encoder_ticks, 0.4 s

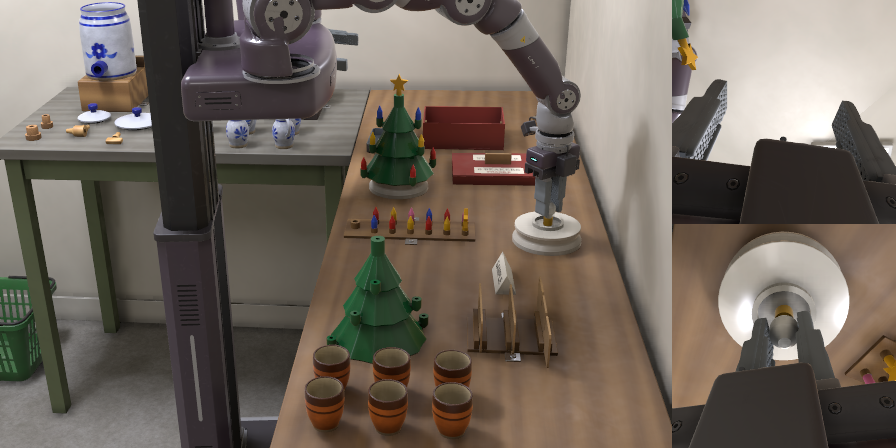R joints -12 78 13 52 0 38 71, 555 -78 73, 0 0 -100, -85 -52 0, 24. L joints 111 63 17 114 -124 -77 149, 181 383 266, 96 -26 -7, 27 91 32, 94. Torso joints 917. Base. Camera 152 -1692 805, 0 91 -42, 100 -1 -3
1907,2930,2192,2641,2050,2477,2855,24,3308,2769,2244,3348,636,1167,3741,94,917,0,0,2048

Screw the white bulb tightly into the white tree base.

1907,2934,2192,2633,2050,2482,3401,23,3308,2769,2244,3348,636,1167,3741,94,917,0,0,2048
